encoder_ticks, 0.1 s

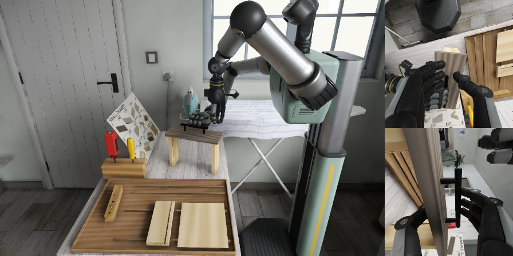R joints 70 55 -117 117 28 12 60, 491 -5 199, 36 93 -1, -1 2 100, 47, tips 0 -35 145, 23 30 146, 0 30 146, -23 29 146. L joints 134 16 -114 123 -58 29 88, 398 36 271, 1 0 -100, 31 95 0, 15, tips 0 17 145, 23 -16 146, 0 -16 146, -23 -16 146. Torso joints 742. Base. Camera 453 1106 725, 4 -91 -42, -100 -4 -2
2846,2674,722,3376,2371,2183,2726,47,0,-35,145,23,30,146,0,30,146,-23,29,146,3576,2233,748,3448,1392,2382,3052,15,0,17,145,23,-16,146,0,-16,146,-23,-16,146,742,0,0,2048

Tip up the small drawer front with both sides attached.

2846,2674,721,3375,2371,2183,2721,33,0,3,131,23,12,141,0,10,140,-23,12,142,3578,2233,749,3446,1391,2387,3050,16,0,18,144,23,-16,146,0,-16,146,-23,-16,146,742,0,0,2048
